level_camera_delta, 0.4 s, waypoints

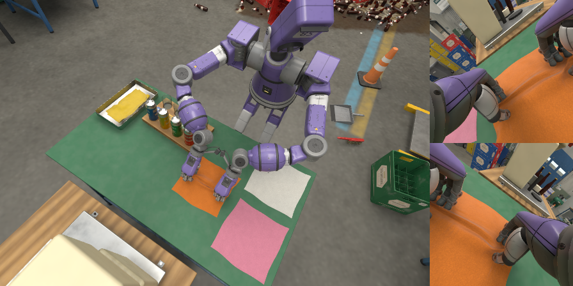R -42 1020 442, 0 100 0, -54 -1 -84, 25, tips 15 20 124, 21 60 125, 4 61 125, -12 56 122. L 89 1019 361, 0 100 -1, 54 1 84, 24, tips 15 -21 124, 21 -61 126, 4 -59 126, -13 -56 122. Base. Camera 1035, 5 85 53, 100 -6 0

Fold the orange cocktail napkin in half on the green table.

R500502501500500500493t500500500i500493499m500492500r500492500 L501503501500500500492t500500500i500509500m500508499r500509500
